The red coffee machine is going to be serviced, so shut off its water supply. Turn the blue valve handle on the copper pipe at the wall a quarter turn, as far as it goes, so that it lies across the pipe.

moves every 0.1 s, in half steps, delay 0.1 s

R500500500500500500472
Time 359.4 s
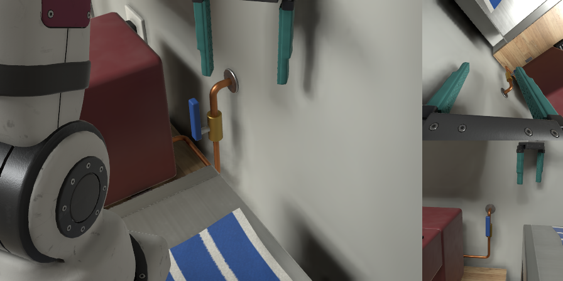C541 R505598390500600500403500526080

R497504503501490498500
R491508505503474497500
R486514509507458494500
R481518516509442488500
R478520517508434486500
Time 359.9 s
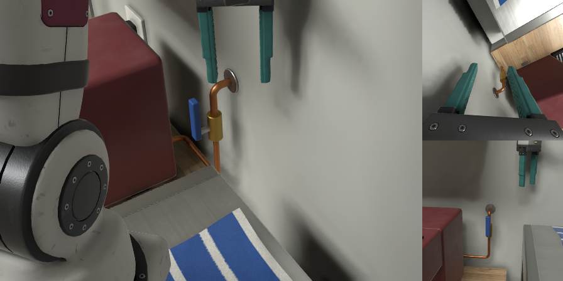C541 R503600391503600504400503503052

R476520516508432486500
R476520516506432485500
R476520518505432483500
R476520518505432483500
R476520516503434482500
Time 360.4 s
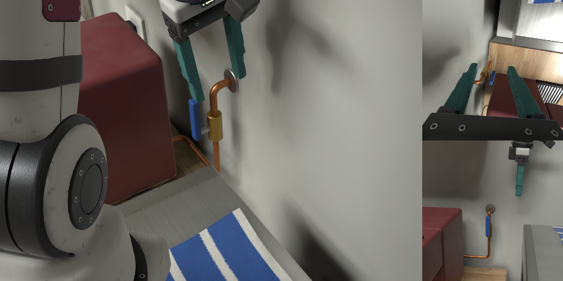C541 R496606396513598514419519444052

R477520519502434479500
R477520519501434477500
R477520519499434476500
R479520520497436475500
R480522522498436473500
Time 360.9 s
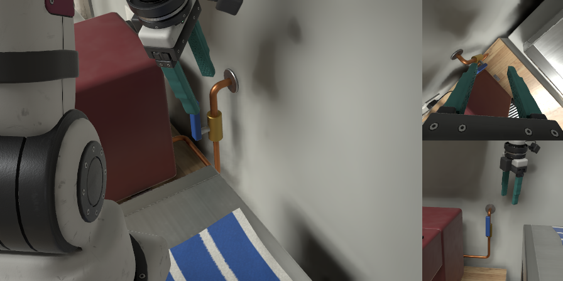C541 R490612401521595524473530409052

R480522522496436473500
R480522522494438472500
R483522526495438470500
R485524528494438467500
R485524528492440467500
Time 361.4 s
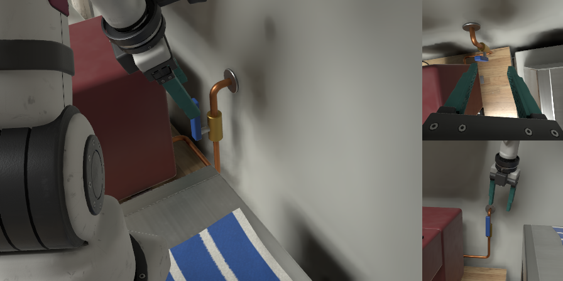C541 R485618407529589534535523409052

R487522527492444467500
R490520526492452471500
R492516520494464478500
R497512514496474483500
R499506508499486491500
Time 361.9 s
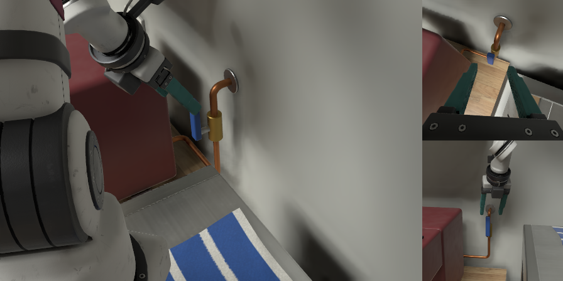C541 R482624413535584541574502433052

hold
R499500502500500500500
hold
R500500500
hold
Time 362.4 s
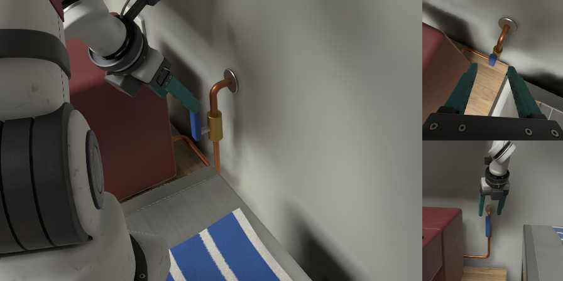C541 R482624414536583543577500436052

R506512507
R513528516500500500490
R519542523
R519548527
R517540522
R511526515
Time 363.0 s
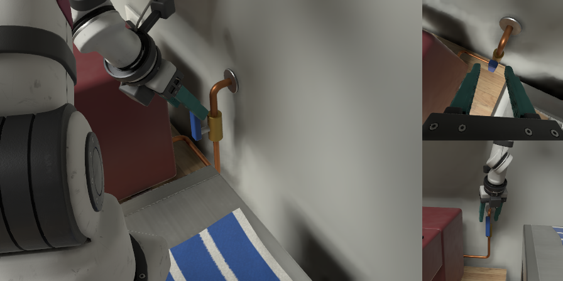C541 R486633419536583542577500436042

R505512509
hold
R500500500
R500500500500500500470
hold
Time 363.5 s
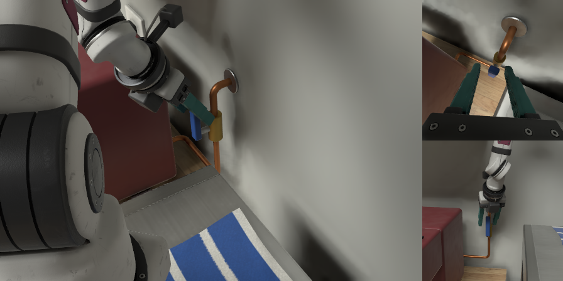C541 R487636421536583543577500436042

hold
R502500501
R499500502
hold
hold
R499500502500500500490
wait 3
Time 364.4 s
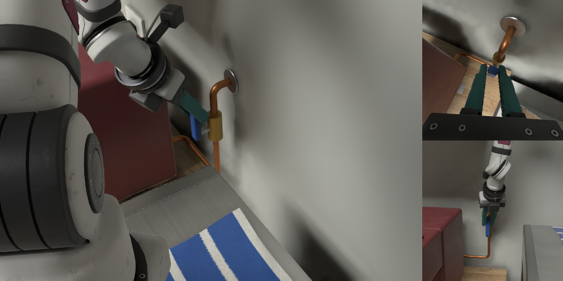C541 R488636421536583542576500435019

hold
R500500500505508504500
R501500496509520510500
R504500495515532517500
R503502493517540522500
R504502491519544523500
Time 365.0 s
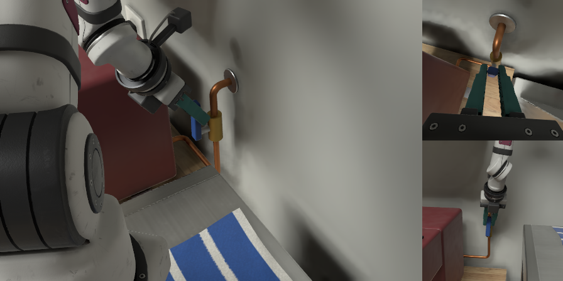C541 R488636420537583543564511424018

R504502491519546523500
R504504491519546523494
R504504491519546523500
R504504491518546524493
R506506491518546524500
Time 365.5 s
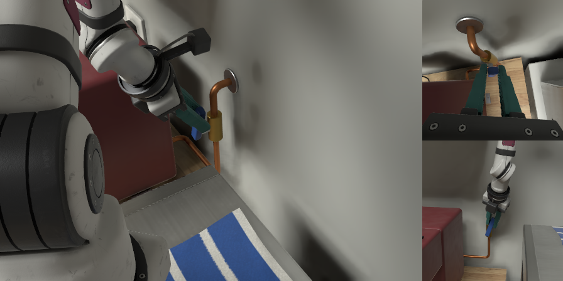C541 R490637417538582542524535410018

R506506490519548523500
R506508490518548520500
R506510490517548522500
R507512488517548522500
R509516488518548520500
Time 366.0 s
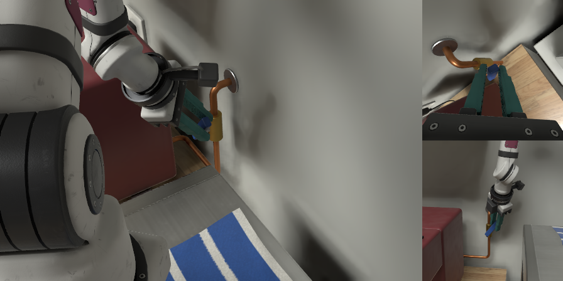C541 R491639415538583541478551417020

R510518487518548520500
R509524488518546520500
R509528488519546518500
R506528491516542513500
R505526493513536511500
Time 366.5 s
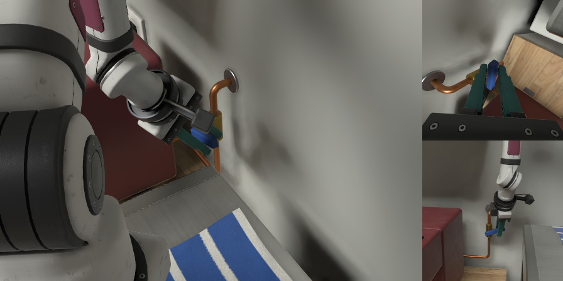C541 R493644412539583540438556445019

R503522497509528510500
R501518496506520507500
R501510498504512501500
hold
hold
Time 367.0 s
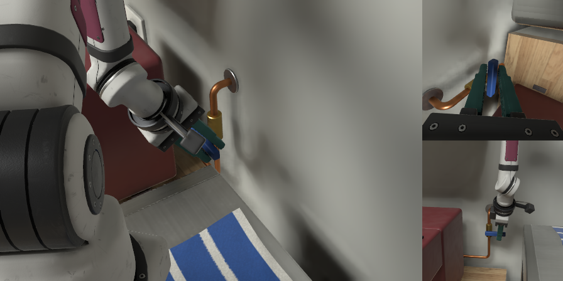C541 R493647411541583537426555460019

R501508498502502501540
R501508498502502501540
R501506498500502500540
R500502500500502500540
R500500500500502500537
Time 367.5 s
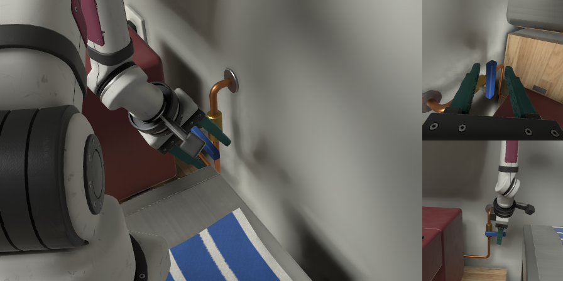C541 R493648411541583537426555461050

hold
hold
hold
R500498500
R498496499
R497494497
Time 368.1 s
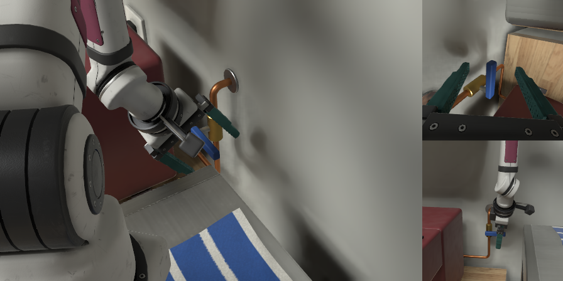C541 R493648411542583537426555462080

R490480492
R482466484
R476452480
R473446476
R475452477
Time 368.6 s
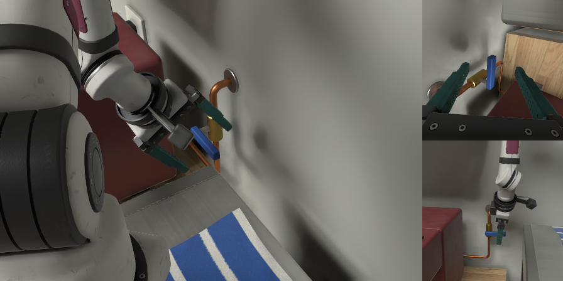C541 R490641408542583537426555461080

R481464482500500500500
R491480490
R497494497
hold
R500500500
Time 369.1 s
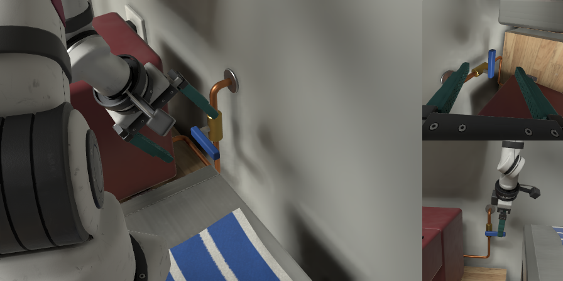C541 R486633404542583538426555462080

hold
hold
hold
hold
hold
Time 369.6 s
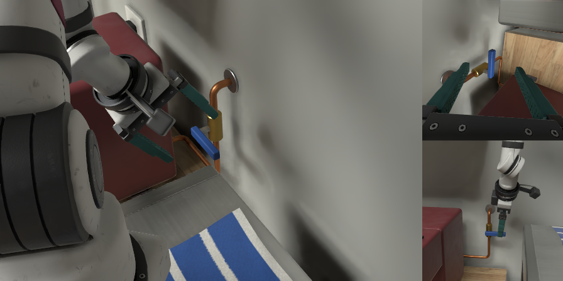C541 R486633404542583537426555462080

hold
hold
hold
hold
hold
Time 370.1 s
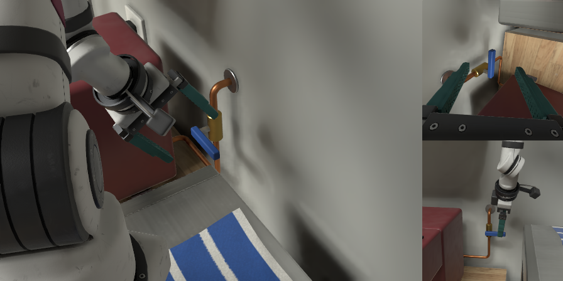C541 R486633404542583537426555462080

done
